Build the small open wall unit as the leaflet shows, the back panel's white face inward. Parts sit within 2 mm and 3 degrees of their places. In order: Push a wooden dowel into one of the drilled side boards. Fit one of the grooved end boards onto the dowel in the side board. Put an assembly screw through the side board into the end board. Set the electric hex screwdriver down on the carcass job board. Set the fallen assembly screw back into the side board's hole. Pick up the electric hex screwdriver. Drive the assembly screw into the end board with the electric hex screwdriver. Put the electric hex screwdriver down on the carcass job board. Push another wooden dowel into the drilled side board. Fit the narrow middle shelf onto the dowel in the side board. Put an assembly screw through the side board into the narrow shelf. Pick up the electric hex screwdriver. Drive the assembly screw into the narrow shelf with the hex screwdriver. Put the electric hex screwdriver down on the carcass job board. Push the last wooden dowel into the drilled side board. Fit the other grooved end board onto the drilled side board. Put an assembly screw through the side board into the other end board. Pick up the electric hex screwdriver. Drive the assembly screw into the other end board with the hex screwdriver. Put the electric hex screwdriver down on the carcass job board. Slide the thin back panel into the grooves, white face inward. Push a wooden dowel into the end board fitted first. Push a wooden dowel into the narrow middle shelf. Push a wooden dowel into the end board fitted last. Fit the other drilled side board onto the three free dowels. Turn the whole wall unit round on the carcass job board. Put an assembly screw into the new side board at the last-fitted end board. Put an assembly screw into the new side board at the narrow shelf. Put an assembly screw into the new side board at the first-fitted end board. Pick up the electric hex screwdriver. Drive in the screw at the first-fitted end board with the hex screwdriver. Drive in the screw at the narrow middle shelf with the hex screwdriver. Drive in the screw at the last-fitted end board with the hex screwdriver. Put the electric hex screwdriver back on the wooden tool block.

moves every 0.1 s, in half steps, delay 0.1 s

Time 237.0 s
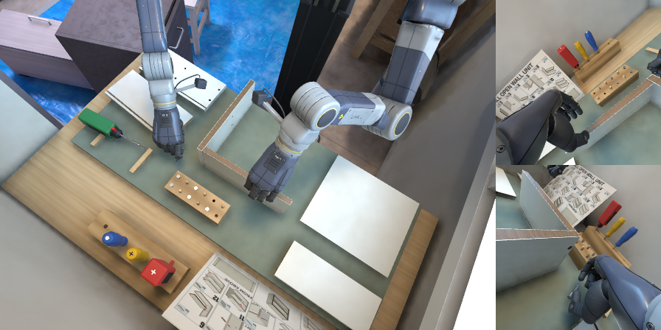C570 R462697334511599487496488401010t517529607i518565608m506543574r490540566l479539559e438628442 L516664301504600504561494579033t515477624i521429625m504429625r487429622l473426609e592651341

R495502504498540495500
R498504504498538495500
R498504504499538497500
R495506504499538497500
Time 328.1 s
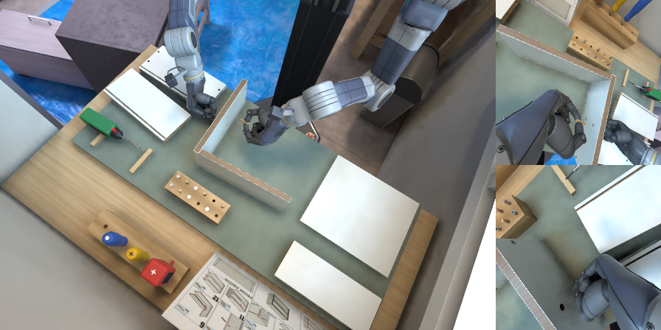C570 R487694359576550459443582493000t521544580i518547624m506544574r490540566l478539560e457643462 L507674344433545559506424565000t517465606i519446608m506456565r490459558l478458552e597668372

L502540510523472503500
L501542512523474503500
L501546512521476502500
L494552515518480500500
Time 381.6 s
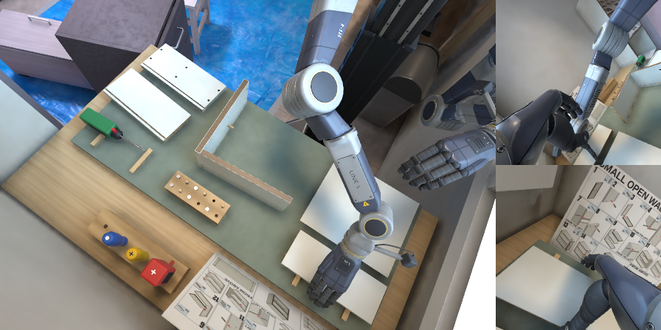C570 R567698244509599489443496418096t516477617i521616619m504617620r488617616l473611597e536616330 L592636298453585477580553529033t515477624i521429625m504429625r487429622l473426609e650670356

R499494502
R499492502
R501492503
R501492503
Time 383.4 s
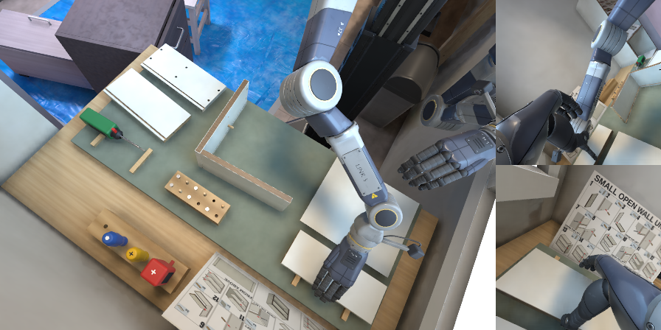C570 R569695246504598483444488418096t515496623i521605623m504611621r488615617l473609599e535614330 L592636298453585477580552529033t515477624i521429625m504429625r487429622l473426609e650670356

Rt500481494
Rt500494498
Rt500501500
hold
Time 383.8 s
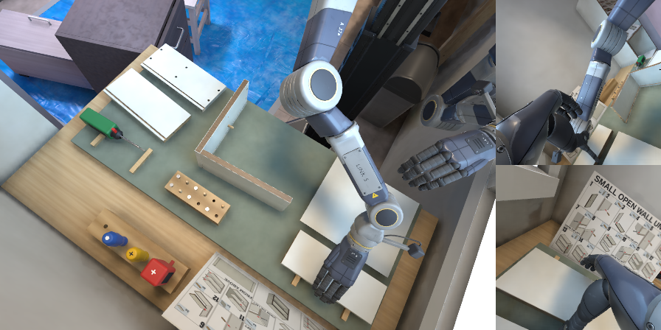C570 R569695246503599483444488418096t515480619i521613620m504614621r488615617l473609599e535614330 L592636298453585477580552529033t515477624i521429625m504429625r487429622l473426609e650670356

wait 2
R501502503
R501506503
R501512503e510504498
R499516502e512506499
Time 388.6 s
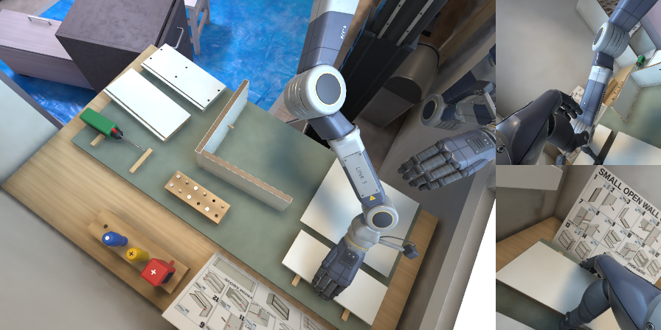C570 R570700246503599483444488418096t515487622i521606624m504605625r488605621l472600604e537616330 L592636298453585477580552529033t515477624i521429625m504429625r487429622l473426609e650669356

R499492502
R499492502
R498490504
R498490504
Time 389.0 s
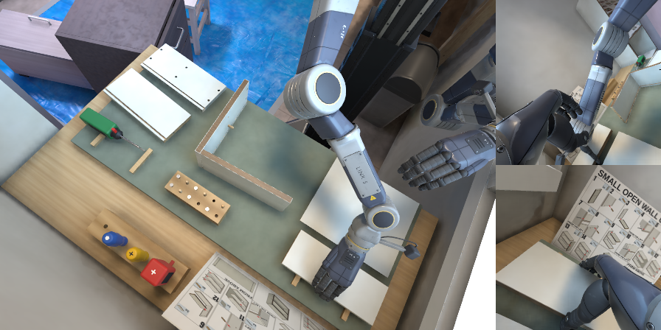C570 R569699245503599483444488418096t514487622i521606624m504605625r488605621l472600604e537616330 L592636298453585477580552529033t515477624i521429625m504429625r487429622l473426609e650669356

R500490504
R501492503
R501494503
R501494503
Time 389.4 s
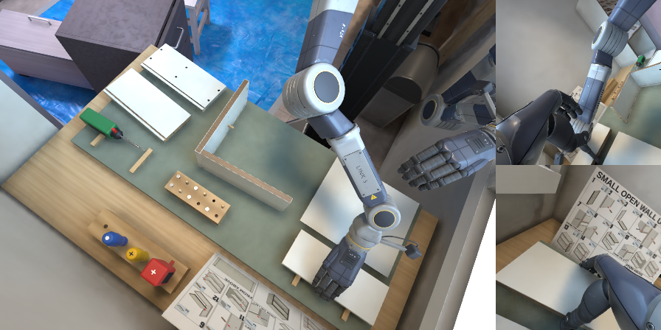C570 R569698246503599483444488418096t514487622i521606624m504605625r488605621l472600604e536615330 L592636298453585477580552529033t515477624i521429625m504429625r487429622l473426609e650669356

Rt500525504m500491501
hold
hold
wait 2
R500492504 L503500506
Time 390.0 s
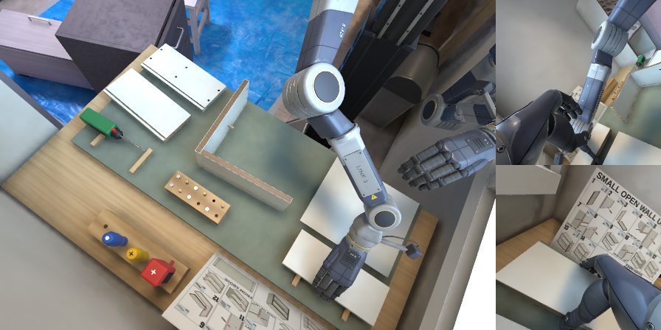C570 R569697246503599483444488418096t515487622i521606624m504605625r488605621l472600604e536615330 L592636298453585477580552529033t515477624i521429625m504429625r487429622l473426609e650669356

R500488504 L508502511
R498478504 L516504517
R498468504501500498500 L520504522
R496456507502504496500 L524506524
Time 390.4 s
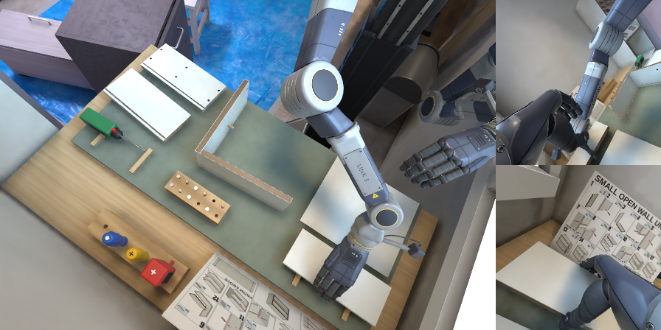C570 R569693246504599483444488418096t515487622i521606624m504605625r488605621l472600604e534613330 L595637301452585477580553529033t515477624i521429625m504429625r487429622l473426609e649669361

R493446512502506492500e473468499 L522508523
R492434516504508488500e465462502 L518506518
R489428517506510485500e460462508 L512504515
R491426518506510485500e464464508 L508502511
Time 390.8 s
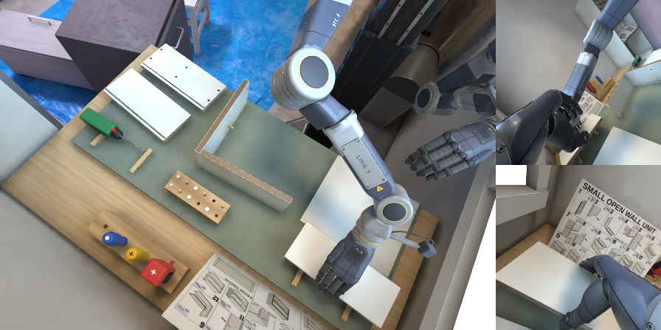C570 R568682248510598485439494421096t515487622i521606624m504605625r488605621l472600604e529607330 L599638305452585477580553529033t515477624i521429625m504429625r487429622l473426609e648669367

R491426518506510485500t499524504i500483504e465464511
R490428519507512483500e467470512
R487434520505512482500e466472514 L499498502
R487448525506514480500 L495496502501504498500
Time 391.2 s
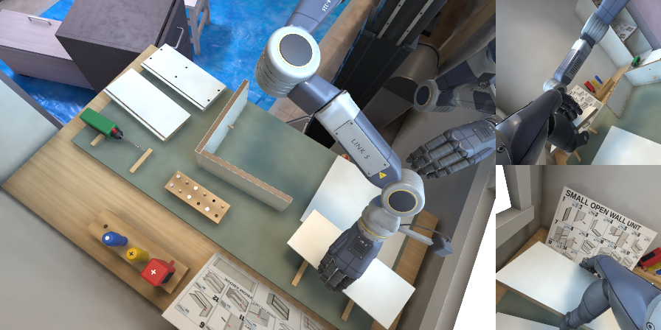C570 R566665252522597488432507427096t515487622i521606624m504605625r488605621l472600604e518598333 L599638305453585477580553529033t515477624i521429625m504429625r487429622l473426609e648669368

R485462528509518475500 L488492501499508497500
R482474529510518473500 L475484496498514495500
R481484533509520471500 L461478493498522490500
R481488533510520469500 L449472489498530487500
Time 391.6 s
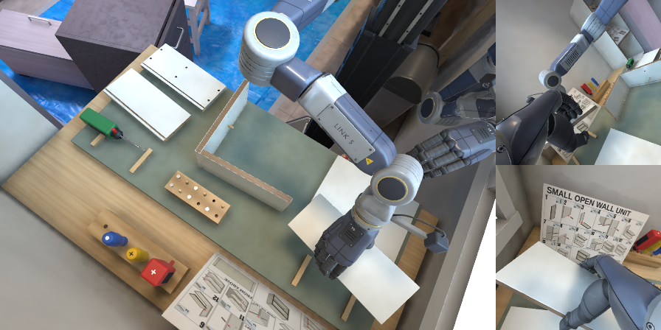C570 R563659258537592490426523437096t515487622i521606624m504605625r488605621l472600604e512597337 L595636304454587481584550522033t515477624i521429625m504429625r487429622l473426609e650670359

R481488533510520472500 L444468486497534489500
R481488535510520472500e463508532 L443468488497536489500
R483488536510520469500 L444468491498534487500
R481486535509522471500 L446468492498532487500
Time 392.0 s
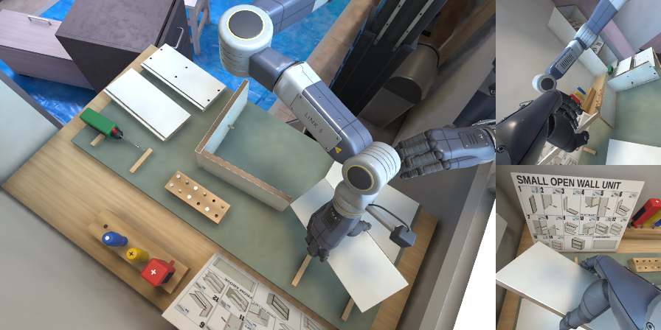C570 R559656265558581489425548454096t515487622i521606624m504605625r488605621l472600604e501601346 L582629301460591492592540495033t515477624i521429625m504429625r487429622l473426609e649661323

R480488537510522472500t499523504r501493502 L447470493497532489500
R481488535511520470500 L460476495497524492500
R483488536510520469500 L475484496498516495500
R485488537509520471500 L489492499
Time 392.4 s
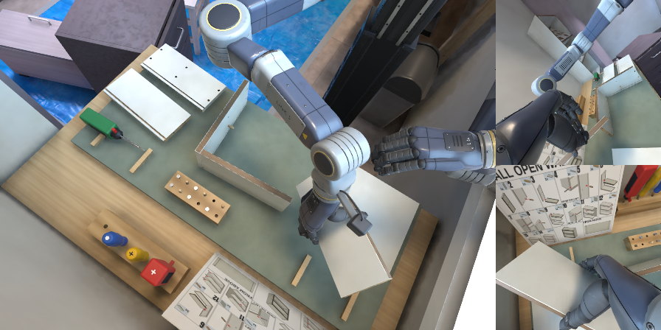C570 R556654272571568485431565468096t515487622i521606624m504605625r488605622l472600604e495605352 L573624299466594497592533478033t515477624i521429625m504429625r487429622l473426609e644653311

R484488535509520471500 L497496501499502502500
R486488535510520472500e479522543
R485490537510520472500e481522544
R484490535509520471500e484530548
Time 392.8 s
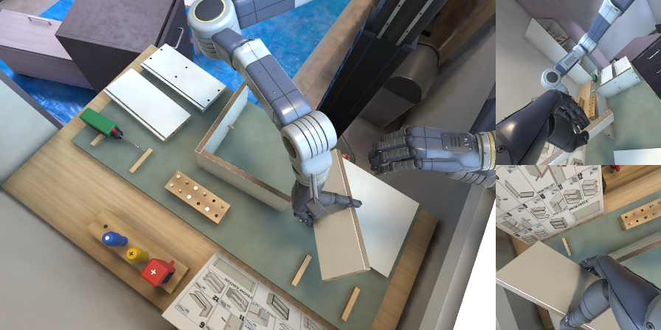C570 R552651280583551475445583486096t515487622i521606624m504605625r488605622l472600604e488612365 L572624299465594498591533476033t515477624i521429625m504429625r487429622l473426609e643651309

R484490535510520469500e486530549 L501500503
R485488537510520472500e490532549 L497498505501500498500
R486488535510520472500e492532550 L493498510500502496500
R489490535509520471500e494530549 L476500519499504488500
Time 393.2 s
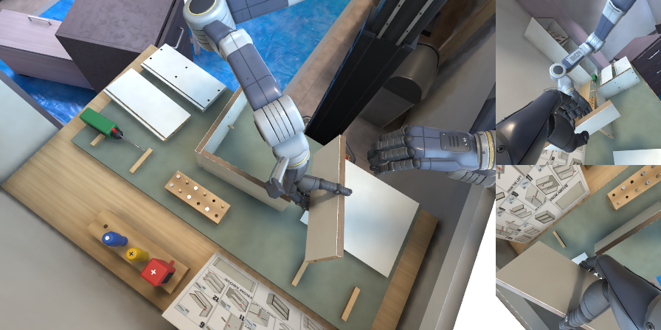C570 R548648287588533465465594500096t515487622i521606624m504605625r488605622l472600604e485619377 L571624300467594499592532475033t515477624i521429625m504429625r487429622l473426609e643650309

R488490532507518474500 L456502531501508480500
R490492524506512480500 L442500542502510474500
R496494516504508488500 L438500544503510472500e452444463
R500496509503504495500 L452500536502508479500e470448466
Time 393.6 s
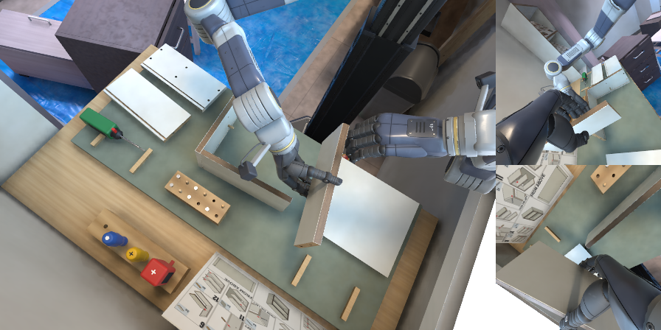C570 R546647292587521456480598508096t515487622i521606624m504605625r488605622l472600604e485624385 L559625308485599502594515469033t515477624i521429625m504429625r487429622l473426609e633641301

L472500524500506487500e479464480
L489498512
Rt499522504m500490501r500494501
hold
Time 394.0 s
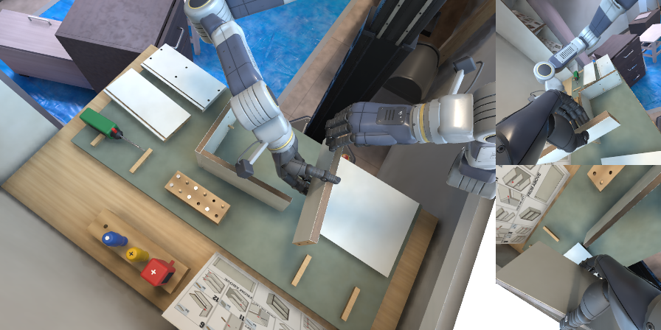C570 R546646292587521456481598508096t515487622i521606624m504605625r488605621l472600604e485624386 L555625311492600503594509467033t515477624i521429625m504429625r487429622l473426609e630636299

L504500502500500500500
hold
hold
hold
L504498502
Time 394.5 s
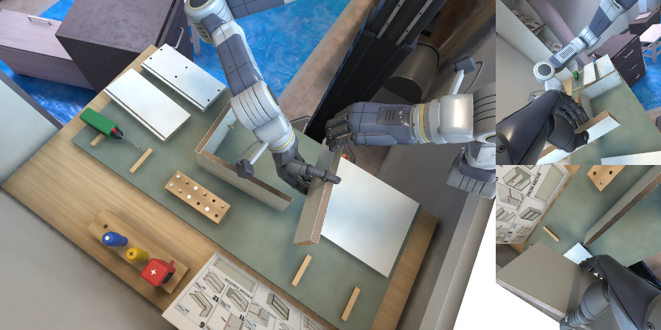C570 R546646292587521456481598508096t515487622i521606624m504605625r488605621l472600604e485624386 L555625311492600503594509467033t515477624i521429625m504429625r487429622l473426609e630636299

R504500502
R505500503 L506498501
hold
L504498502
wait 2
L501518503
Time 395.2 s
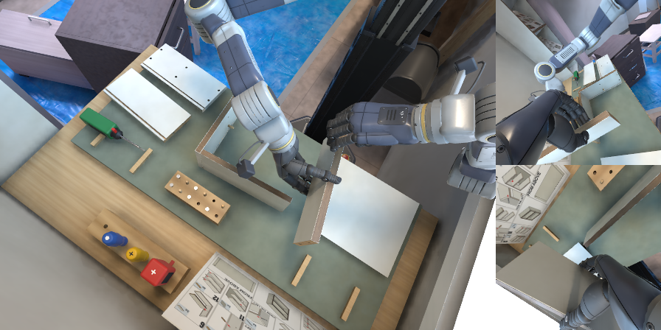C570 R546647292587521456481598508096t515487622i521606624m504605625r488605621l472600604e485624386 L556625310492600503594509467033t515477624i521429625m504429625r487429622l473426609e630636299

Rt499521504i499482504 L501540503499502502500
L500558504
L498570504
L496574503499500502500
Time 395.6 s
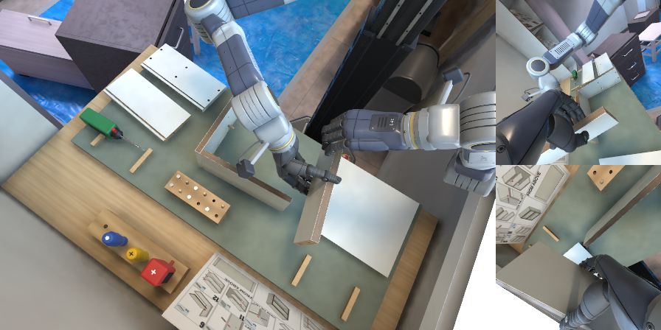C570 R546647292587521456481598508096t515487622i521606624m504604625r488605621l472600604e485624386 L555633311491600503594509466033t515477624i521429625m504429625r487429622l473426609e633642302

L496570503
R502498501 L495560504
L498546504
L499528502
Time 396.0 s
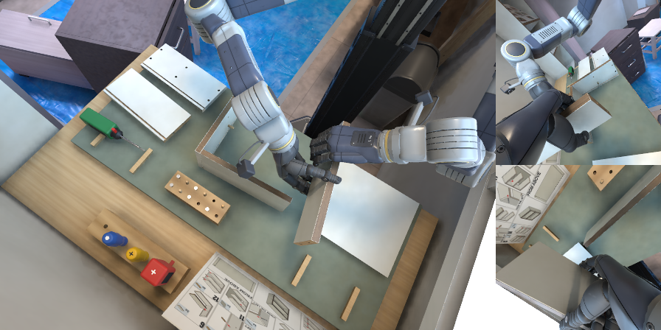C570 R546647292587521456481598508096t515486622i521605624m504604625r487605621l472600604e485624386 L553649311491600503593510466033t515477624i521429625m504429625r487429622l473426609e638652311

L502512501
hold
L504500502
hold
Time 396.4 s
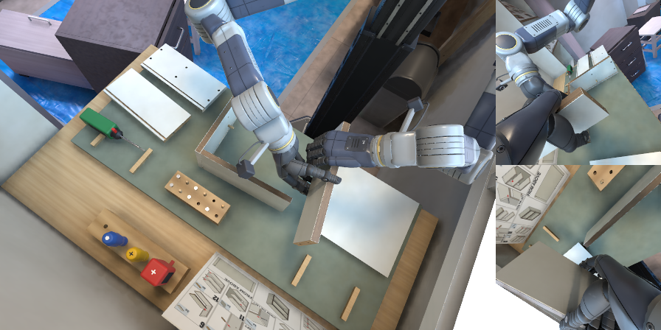C570 R546647292587521456481598508096t515486622i521605624m504604625r487605621l472600604e485624386 L553652311490600502593510466033t515477624i521429625m504429625r487429622l473426609e639653312

hold
Lt500497500i500503500m500503500r500504500l500504500
Lt500496500i500504500m500504500r500505500l500505500
Lt500496500i500504500m500504500r500505500l500505500
Lt500497500i500504500m500504500r500505500l500505500
Lt500497500i500504500m500504500r500505500l500505500
